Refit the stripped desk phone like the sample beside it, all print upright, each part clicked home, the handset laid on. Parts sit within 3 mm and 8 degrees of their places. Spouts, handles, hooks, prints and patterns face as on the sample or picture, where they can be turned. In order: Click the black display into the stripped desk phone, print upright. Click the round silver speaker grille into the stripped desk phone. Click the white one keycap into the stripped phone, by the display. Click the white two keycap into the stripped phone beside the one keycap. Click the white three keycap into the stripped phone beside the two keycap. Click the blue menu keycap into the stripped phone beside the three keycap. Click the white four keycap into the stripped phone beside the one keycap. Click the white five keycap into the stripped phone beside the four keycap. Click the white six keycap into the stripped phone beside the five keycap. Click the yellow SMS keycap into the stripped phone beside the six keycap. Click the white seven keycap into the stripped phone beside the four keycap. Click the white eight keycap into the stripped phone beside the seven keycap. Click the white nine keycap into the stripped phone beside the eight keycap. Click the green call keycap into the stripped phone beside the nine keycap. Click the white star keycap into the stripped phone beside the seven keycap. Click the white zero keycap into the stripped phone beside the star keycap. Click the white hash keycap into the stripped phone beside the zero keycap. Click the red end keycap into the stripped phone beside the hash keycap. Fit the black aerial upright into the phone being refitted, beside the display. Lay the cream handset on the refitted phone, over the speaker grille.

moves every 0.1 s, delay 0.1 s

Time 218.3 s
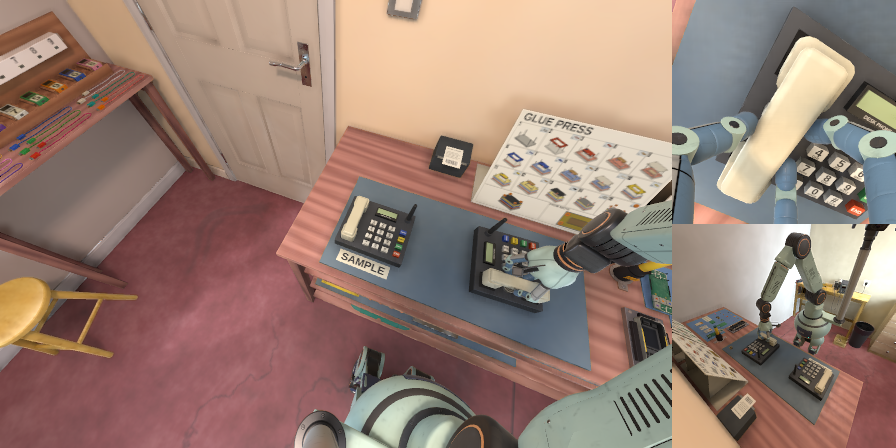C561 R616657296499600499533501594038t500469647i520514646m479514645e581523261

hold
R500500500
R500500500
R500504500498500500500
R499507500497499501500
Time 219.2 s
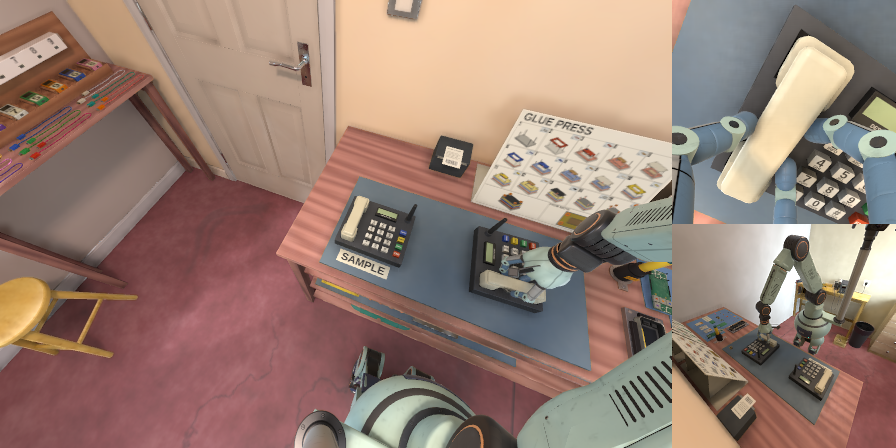C561 R616660297499600496532504595038t500469647i520514645m479514645e582525264

hold
R500500500
hold
Rt500512496m501493499
Rt500509497i497495498m501496499
Rt500503499i499498500m500498500
Rt500499500i501500500m499500500
Rt500497500i503501500m497502500
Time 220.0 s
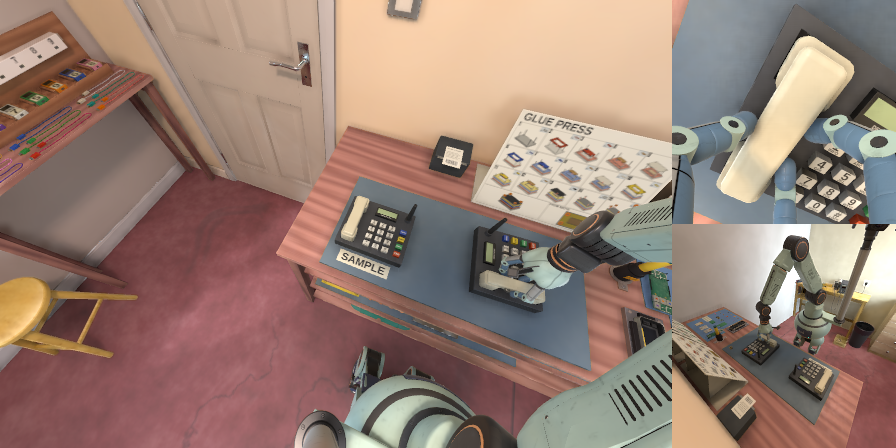C561 R616661296499600496532504595038t500468647i520514645m479514645e582525264

Rt500495500i505502500m495502500
Rt500484499i519509500m482509500
R500501500t500486500i519509501m483509501
Rt500492500i514507501m487507501
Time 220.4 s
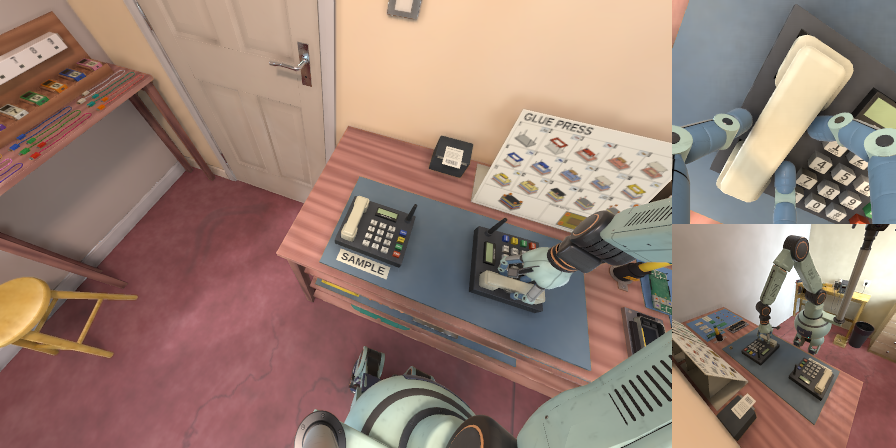C561 R616661296499600496532504595052t500461647i526517646m473517646e582525264

R500500500t500499500
hold
Ri501500500m499500500
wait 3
R500499500
R500495500
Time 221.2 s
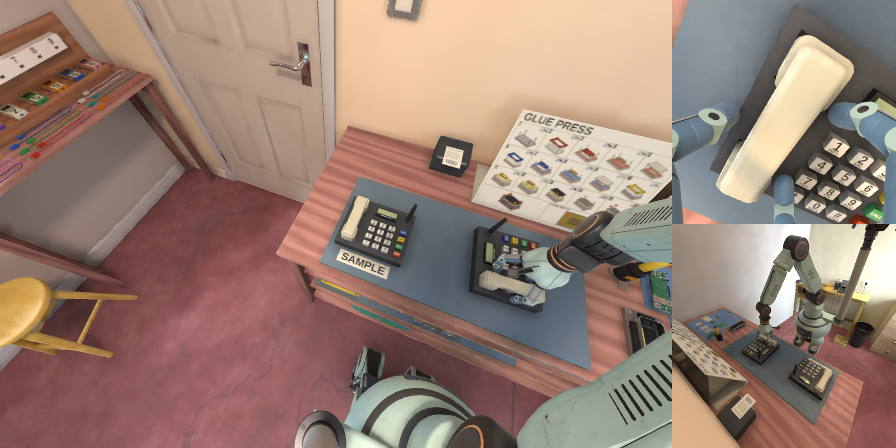C561 R616661296499600496532504595078t500453647i540524647m460523647e583525264

R500490500
R500482500
R500473500
R499467500
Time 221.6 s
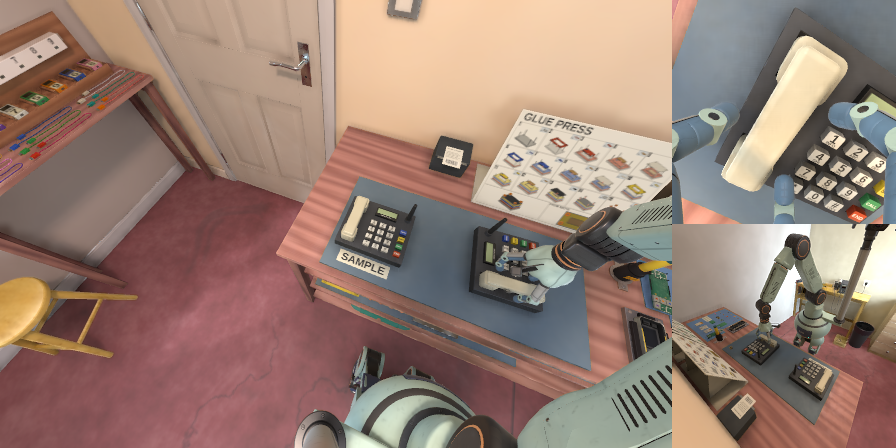C561 R616656296499600496532504595078t500453647i540524647m460523647e580523261

R500465500
R500469500
R500475500
R500485500
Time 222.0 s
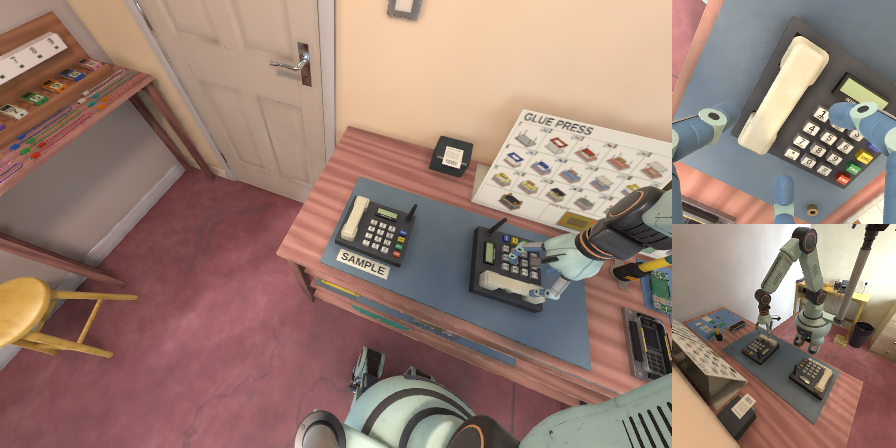C561 R616642297499600497532504595078t500453647i540524647m460523647e574516254

R500492500
R500497500
hold
hold
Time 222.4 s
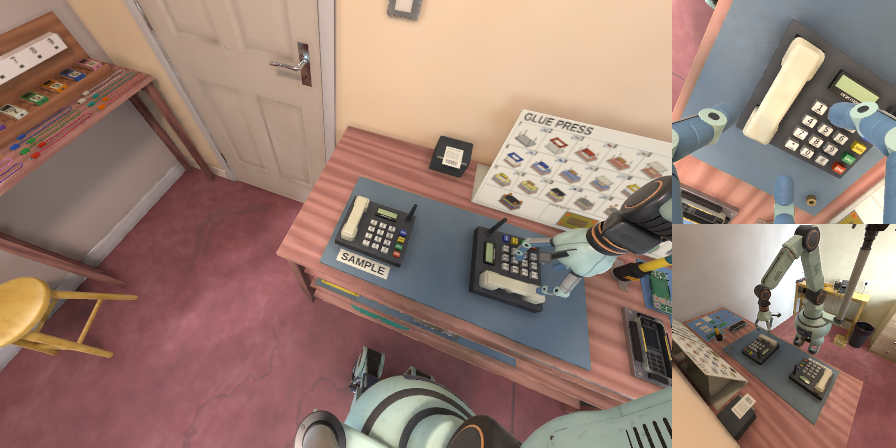C561 R616637297499600496532504595078t500453647i540524647m460523647e572515252

hold
hold
hold
hold
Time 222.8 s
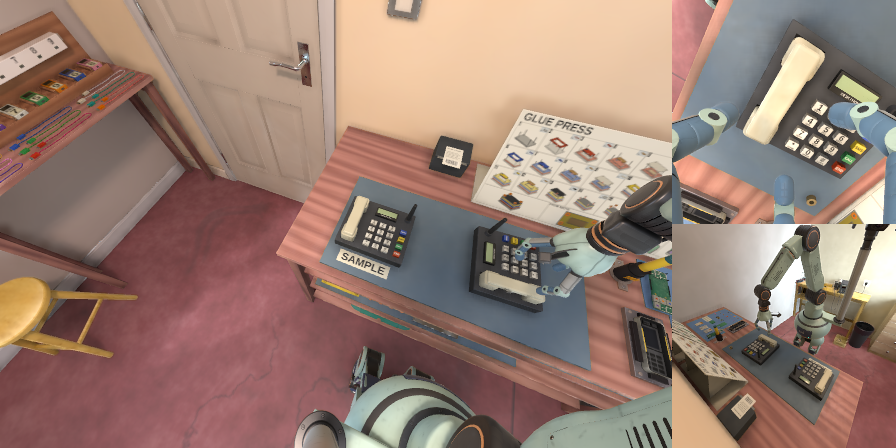C561 R616637297499600496532504595078t500453647i540524647m460523647e572515252

hold
hold
hold
hold
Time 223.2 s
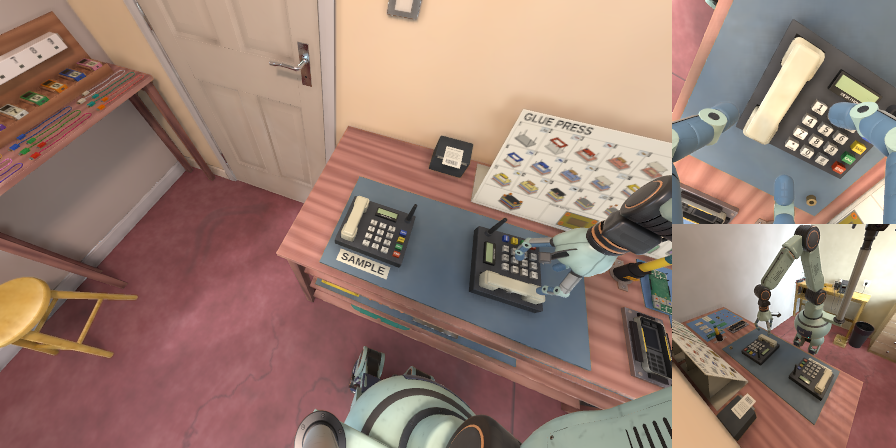C561 R616637297499600496532504595078t500453647i540524647m460523647e572515252

done
